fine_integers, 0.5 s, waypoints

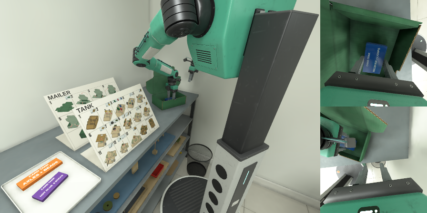R 570 -216 199, 13 8 -99, 61 -80 1, 37. L 577 -42 54, -1 1 -100, -99 -13 1, 57. Base. Camera -410 548 547, 80 -40 -45, -43 -90 3
56966,-21564,19863,-29327,-9916,-2294,3721,57709,-4158,5408,23599,-20704,-171,5669,0,0,0

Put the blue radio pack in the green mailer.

56959,-21581,19866,-29330,-9918,-2294,3721,57727,-4102,2513,23618,-20715,-111,5416,7,0,2
